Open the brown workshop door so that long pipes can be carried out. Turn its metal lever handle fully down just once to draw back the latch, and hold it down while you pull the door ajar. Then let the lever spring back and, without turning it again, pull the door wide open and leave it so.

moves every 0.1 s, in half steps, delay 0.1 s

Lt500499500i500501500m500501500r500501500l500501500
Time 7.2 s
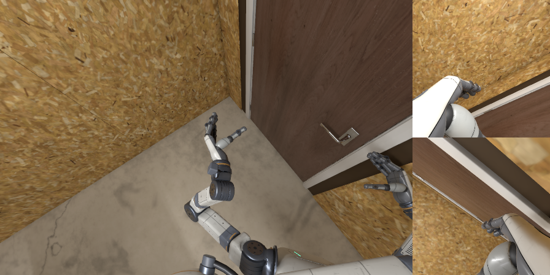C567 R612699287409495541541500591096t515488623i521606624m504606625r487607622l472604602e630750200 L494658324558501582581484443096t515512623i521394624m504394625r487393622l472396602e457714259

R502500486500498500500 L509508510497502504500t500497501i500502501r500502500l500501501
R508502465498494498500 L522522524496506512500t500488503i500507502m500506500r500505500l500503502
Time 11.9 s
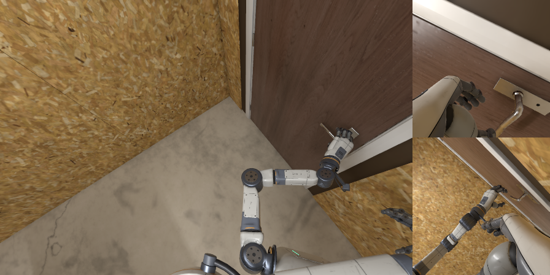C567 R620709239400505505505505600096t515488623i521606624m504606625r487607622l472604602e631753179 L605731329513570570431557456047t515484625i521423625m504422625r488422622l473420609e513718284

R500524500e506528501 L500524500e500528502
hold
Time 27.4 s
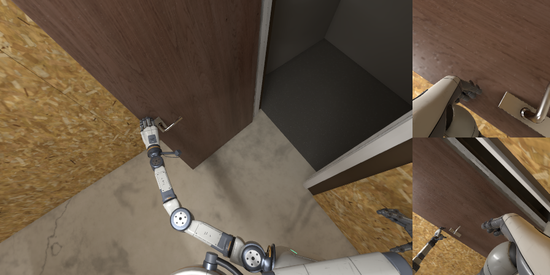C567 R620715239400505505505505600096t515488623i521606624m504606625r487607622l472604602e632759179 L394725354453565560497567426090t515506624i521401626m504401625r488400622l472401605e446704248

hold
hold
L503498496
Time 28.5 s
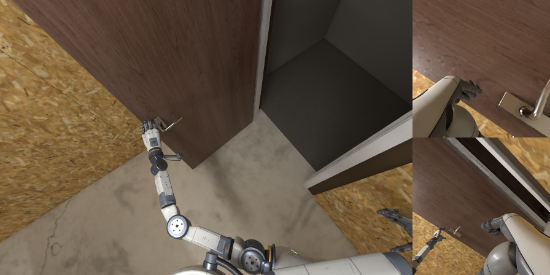C567 R620715239400505505505505600096t515488623i521606624m504606625r487607622l472604602e631758179 L397725350453564561497568426090t515506624i521401626m504401625r488400622l472401605e443703242

L510502487e493512479
L521500469e489524458
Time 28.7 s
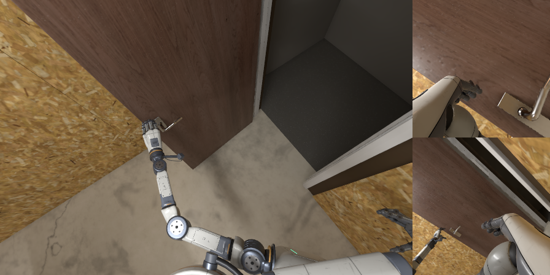C567 R620715239400505505505505600096t515488623i521606624m504606625r487607622l472604602e632759179 L397725350453564561498568427090t515506624i521401626m504401625r488400622l472401605e443705241

L542498444e484544422
L556498428e485554408
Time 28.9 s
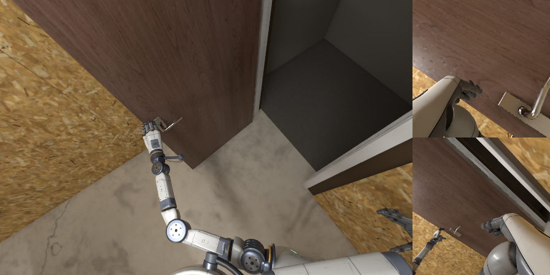C567 R620715239400505505505506600096t515488623i521606624m504606625r487607622l472604602e632759179 L398725347452563561498568427090t515506624i521401626m504401625r488400622l472401605e442705239

L555502438e496554426
L528502464e501530460
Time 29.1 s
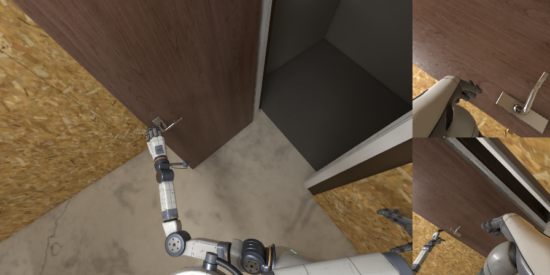C567 R620715239400505505505505600096t515488623i521606624m504606625r487607622l472604602e632759179 L407725338454565560498567426090t515506624i521401626m504401625r488400622l472401605e441714225

L510502487500500502500
hold
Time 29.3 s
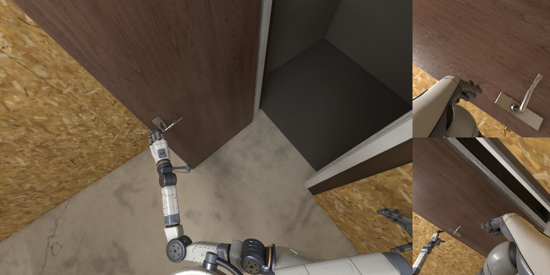C567 R620715239400505505505505600096t515488623i521606624m504606625r487607622l472604602e632759179 L408725336453565560498567426090t515506624i521401626m504401625r488400622l472401605e441716223

hold
hold
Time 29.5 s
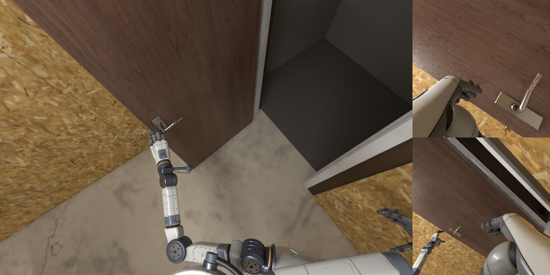C567 R620715239400505505505505600096t515488623i521606624m504606625r487607622l472604602e632759179 L408725336453565560498567426090t515506624i521401626m504401625r488400622l472401605e441716223

hold
hold
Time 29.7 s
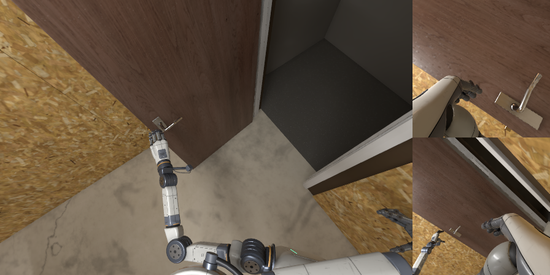C567 R620715239400505505505505600096t515488623i521606624m504606625r487607622l472604602e632759179 L408725336453565560498567426090t515506624i521401626m504401625r488400622l472401605e441716223

hold
hold
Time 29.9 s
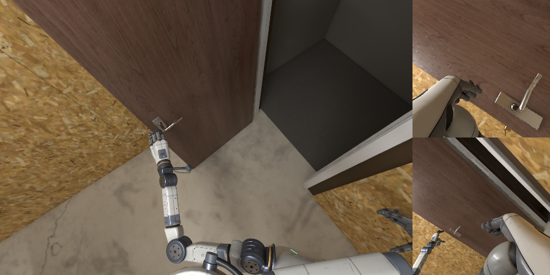C567 R620715239400505505505505600096t515488623i521606624m504606625r487607622l472604602e632759179 L408725336453565560498567426090t515506624i521401626m504401625r488400622l472401605e441716223

hold
hold
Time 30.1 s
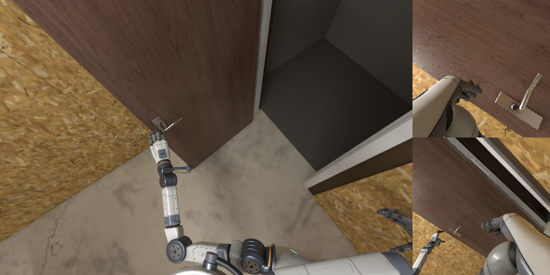C567 R620715239400505505505505600096t515488623i521606624m504606625r487607622l472604602e632759179 L408725336453565560498567426090t515506624i521401626m504401625r488400622l472401605e441716223

done
